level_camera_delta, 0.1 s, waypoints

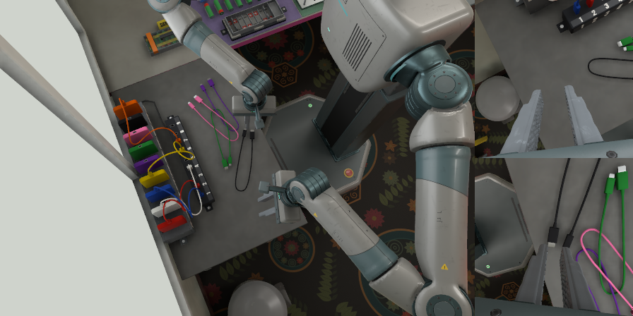R 49 1155 470, 0 100 -2, -100 0 0, 18. L 75 1056 175, -34 94 -2, -7 0 100, 31. Base. Camera 1226, 0 96 29, 100 0 0

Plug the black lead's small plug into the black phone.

R502510500500500500506 L500500501 B500501500
